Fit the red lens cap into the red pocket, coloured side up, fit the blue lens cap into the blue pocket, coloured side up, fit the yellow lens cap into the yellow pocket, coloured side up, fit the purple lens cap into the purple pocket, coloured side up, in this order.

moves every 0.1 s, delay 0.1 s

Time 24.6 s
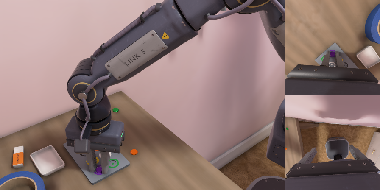C534 R555578471500600500569500572110e632505470 L480631369500600500402500519027e540522362

L501498501
L502494500
L502487500
L501473500
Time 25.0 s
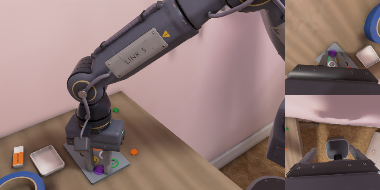C534 R555578471500600500569500572110e632505470 L480629369500600500402500519027e541521362

L501460500
L501453500
L501455501
L501464501
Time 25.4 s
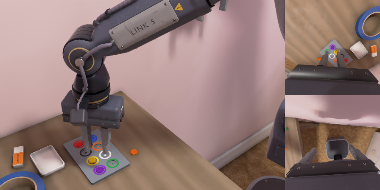C534 R555578471500600500569500572110e632505470 L480610369500600500402500519027e549514362

L501474500
L501486499
hold
hold
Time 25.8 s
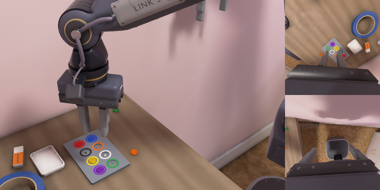C534 R555578471500600500569500572110e632505470 L480603369500600500402500519027e551512362

hold
hold
hold
hold
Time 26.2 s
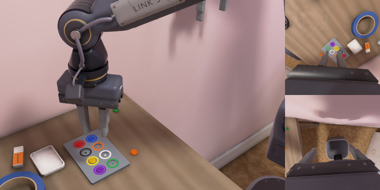C534 R555578471500600500569500572110e632505470 L480603369500600500402500519027e551512362

hold
hold
hold
hold
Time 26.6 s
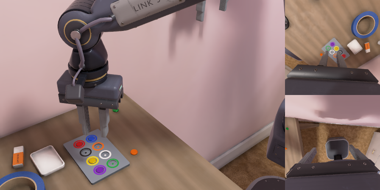C534 R555578471500600500569500572110e632505470 L480604369500600500402500519027e551512362

done
